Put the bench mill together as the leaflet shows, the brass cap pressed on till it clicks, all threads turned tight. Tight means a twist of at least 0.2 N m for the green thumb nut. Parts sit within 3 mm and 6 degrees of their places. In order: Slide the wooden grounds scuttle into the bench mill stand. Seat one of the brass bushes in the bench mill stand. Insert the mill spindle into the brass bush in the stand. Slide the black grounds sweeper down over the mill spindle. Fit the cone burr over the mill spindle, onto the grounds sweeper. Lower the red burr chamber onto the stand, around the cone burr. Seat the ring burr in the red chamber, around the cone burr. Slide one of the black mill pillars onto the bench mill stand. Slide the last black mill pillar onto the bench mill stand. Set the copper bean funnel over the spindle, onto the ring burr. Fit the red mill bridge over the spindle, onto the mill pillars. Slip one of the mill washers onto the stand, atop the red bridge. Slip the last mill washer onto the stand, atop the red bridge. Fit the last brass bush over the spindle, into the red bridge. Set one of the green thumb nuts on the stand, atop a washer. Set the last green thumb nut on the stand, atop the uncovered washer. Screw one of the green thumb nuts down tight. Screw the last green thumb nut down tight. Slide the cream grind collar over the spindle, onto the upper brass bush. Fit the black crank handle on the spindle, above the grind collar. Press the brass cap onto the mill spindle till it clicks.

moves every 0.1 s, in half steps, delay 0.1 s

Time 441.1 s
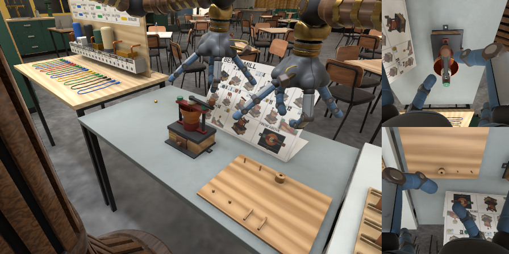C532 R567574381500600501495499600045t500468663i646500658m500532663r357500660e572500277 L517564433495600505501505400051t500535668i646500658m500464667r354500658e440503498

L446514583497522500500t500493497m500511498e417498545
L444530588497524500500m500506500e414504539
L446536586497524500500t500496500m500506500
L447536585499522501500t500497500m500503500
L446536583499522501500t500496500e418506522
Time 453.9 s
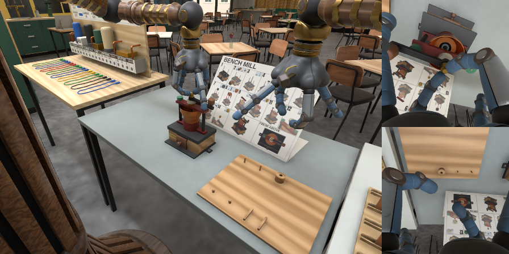C532 R567574381500600500495500600045t500468663i646500658m500532663r357500660e572500277 L499583449500600500408501461011t500514663i615500677m498484663r374500673e413510508

Lt500492495m501512492r499500499
Lt500500499m500501500r499500500
Lt500501500m500499500
Lt500502500m500498500r498500499
Lt500503500m500497500
Lt500504501i502500499m500496501
Lt500504500r499500500
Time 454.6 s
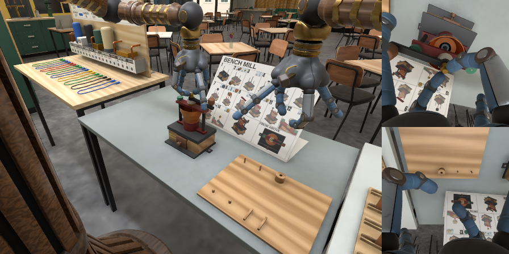C532 R567574381500600500495500600045t500468663i646500658m500532663r357500660e572500277 L499584449500600500408500461015t500517663i615500677m498482663r373500672e413510508

Lt500502500i511500495m501498500r493500495
L496484498i520500489m502500500r488500491e505486503
L496462498i520500488r490500493
L490446507500510500500i516500489
L475444514499526501500i511500491r488500490
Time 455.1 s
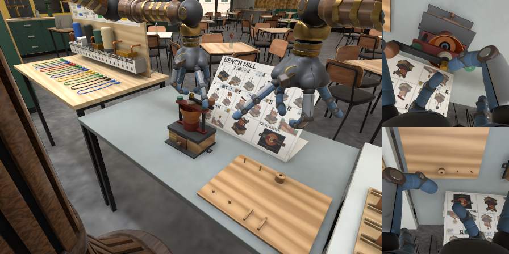C532 R567574381500600500495500600045t500468663i646500658m500532663r357500660e572500277 L499578449500600500408501462020t500520663i635500666m499480663r365500667e413506509

L462452523500538500500i508500494
L453464531500546500500i505500496e455460519
L449474533499552501500
L449478533499554501500i501500499
L449478533501552501500r499500499
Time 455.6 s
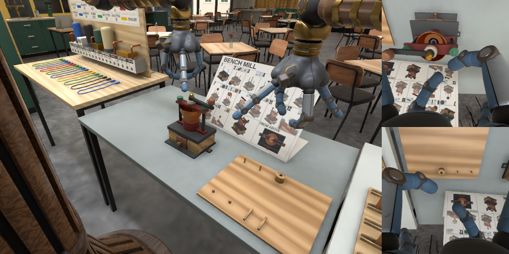C532 R567574381500600501495499600045t500468663i646500658m500532663r357500660e572500277 L488568456501600500400501503020t500520663i646500658m499480663r355500658e399497514

L450476534501552501500
L450476531500552500500e441466510
L450476531500552500500
L449478533501552501500
L449478533500552503500
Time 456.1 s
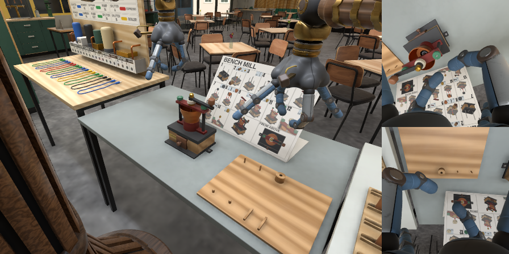C532 R567574381500600501495499600045t500468663i646500658m500532663r357500660e572500276 L475561465501600500414501551020t500520663i646500657m500480663r354500658e382488516

L450476534499552501500
L449476533500552500500
L449476533501552501500e438468497
L450478531501552501500
L452478530500550500500
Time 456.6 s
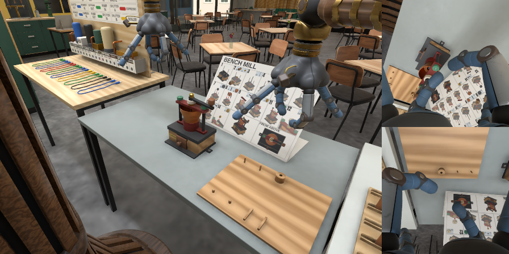C532 R567574381500600501495499600045t500468663i646500658m500532663r357500660e572501277 L461555474500600500450500587020t500520663i646500657m500480663r354500657e364481515

L456478529500546500500
L466484522501534501500
L482494510501516501500
L496498501
hold
